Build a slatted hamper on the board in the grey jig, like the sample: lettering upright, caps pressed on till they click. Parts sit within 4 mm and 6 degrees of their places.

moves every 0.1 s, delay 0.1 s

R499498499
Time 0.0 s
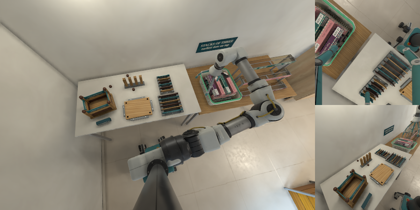C567 R600702381500600500406500466175t500404700i583548700m417548700e632636298

Rt500506500i495497500m505497500
R499497499t500512500i490494500m510494500
Rt500512500i490494500m510494500
R499497498t500511500i491495500m509495500
Rt500511500i490495500m510495500
Rt500511500i491495500m509495500
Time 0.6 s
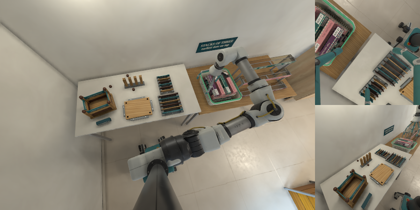C567 R600702381500600500406500466147t500421700i569540700m431540700e632636298

Rt500511500i491495500m509495500
Rt500511500i491494500m509494500
Rt500511500i491494500m509494500
Rt500511500i490494500m510494500
R498498498t500511500i490495500m510495500
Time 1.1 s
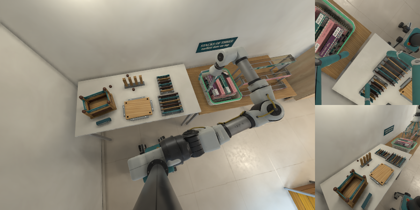C567 R600702381500600500406500466114t500438700i555532700m445532700e632636298

R498497498t500511500i490495500m510495500
Rt500512500i490494500m510494500
Rt500512500i490494500m510494500
Rt500512500i490494500m510494500
Rt500512500i489494500m511494500
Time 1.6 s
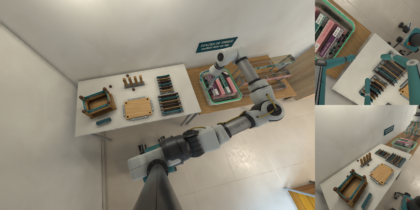C567 R599702381500600500406500466073t500459700i538522700m462522700e632636298

Rt500506500i489494500m511494500
Rt500506500i495497500m505497500
Ri495497500m505497500
Rt500509498i491495498m509495498 B503504505
Rt500501500i498499500m502499500 B510513514
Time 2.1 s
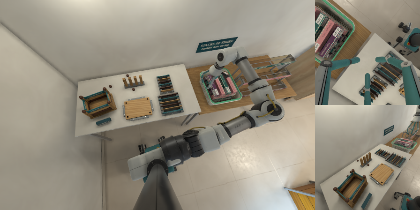C567 R599702381500600500406500466046t500471700i526515700m474515700e631636299

Rt500499500 B517525526
R492497500 B524537537
B529545545
B533551551
B535553554
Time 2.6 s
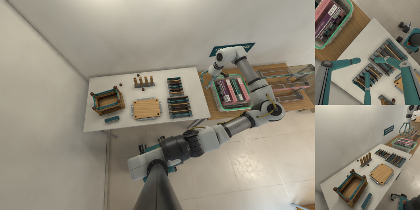C567 R595702380499600500406499466044t500472699i524514700m476514700e627635297

B535552555
B533548552
B529542546
B524535538
B517525528
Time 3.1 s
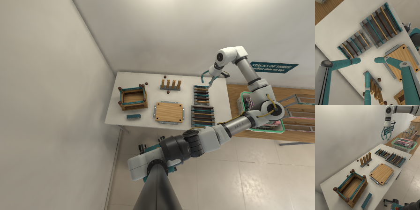C567 R600701380501600499406500466044t500472699i524514700m476514700e634636297

B510514516
hold
hold
hold
hold
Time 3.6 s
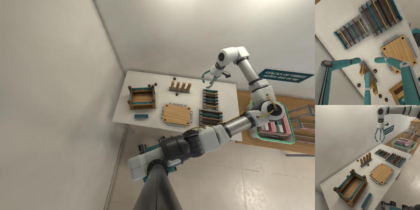C567 R602702382500600500406500466044t500472699i524514700m475514700e634636299

hold
hold
hold
hold
hold
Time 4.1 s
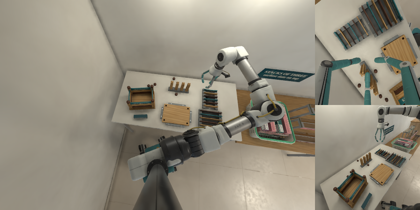C567 R599701381500600500406500466044t500472699i524514700m475514700e632636298

hold
R491503503500499500500e498502506
R483508508500496500500e494499514
R475512512500488500500e489486519
R471514515500480500500e484472521
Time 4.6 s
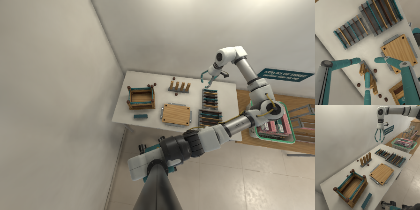C567 R597703382500600500406500465044t500472699i524514700m475514700e631635300

R468515516501472500500e480466523
R466516516501464500500e479472525
R466517516501456500500
R467517517500451501500
R467517516500449501500
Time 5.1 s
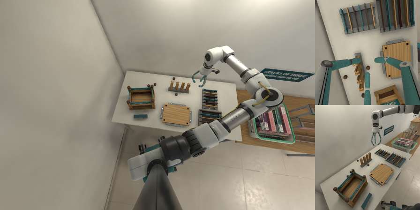C567 R585710389501600500429501430044t500472699i524514700m475514700e623623310

R467517516500449501500
R467517516501449501500
R467516516501448501500
R467516516501448500500
R467516516501448500500
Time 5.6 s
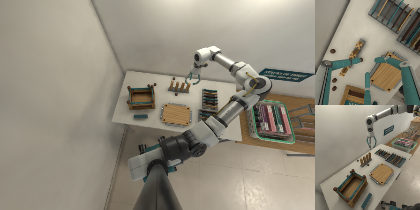C567 R570718397501600500502500400044t500472699i524514700m475514700e611619324

R467517516500448500500e478509526
R467517517500448501500
R467517516500448501500
R467516516501449501500
R466517516501449501500
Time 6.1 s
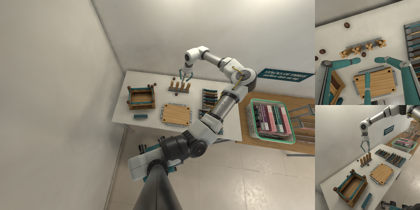C567 R558725404501600499564499423044t500472699i524514700m475514700e603621333

R463520518501451500500e466510528
R460523520500456500500e461511529
R463523518500469500500
R470519514501483501500
R483512507501493501500
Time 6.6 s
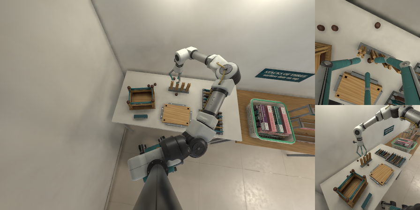C567 R543734412501600499598499479044t500472699i524514700m475514700e589624344

hold
R498500500
hold
hold
hold
R498505499
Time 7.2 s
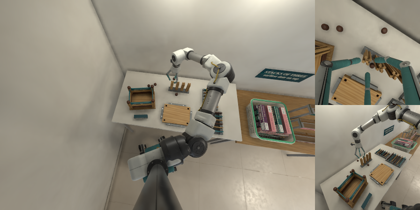C567 R539737414500600500599500485044t500472699i524514700m475514700e585626347

R496514499
R496527499
R497537499e482510511
R498544498e471503513
R499543498e461496514
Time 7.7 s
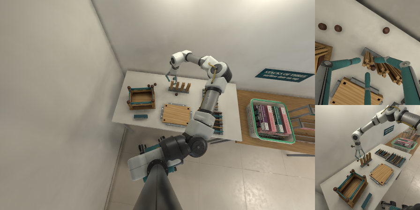C567 R538747414500600500599500485044t500472699i524514700m475514700e580629350

R499536499e460496513
R501526499e466497510
R501514499e479500506
R501506499e491502503
hold
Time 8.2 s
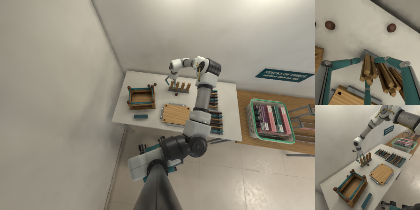C567 R538760414500600500599500485044t500472699i524514700m475514700e568626353

hold
hold
hold
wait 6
R500500497t500505500i495497500m505497500
R500501496t500511500i490494500m510494500
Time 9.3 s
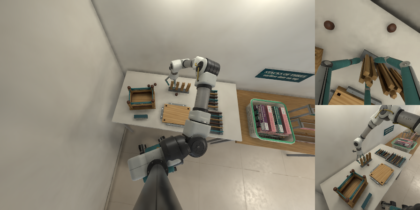C567 R538760414500600500599500485044t500472699i524514700m476514700e567626353

Rt500512500i490494500m510494500
Rt500504499i494497498m506497498
Rt500503498i490495496m509495496
Rt500507497i486493494m514493494
hold
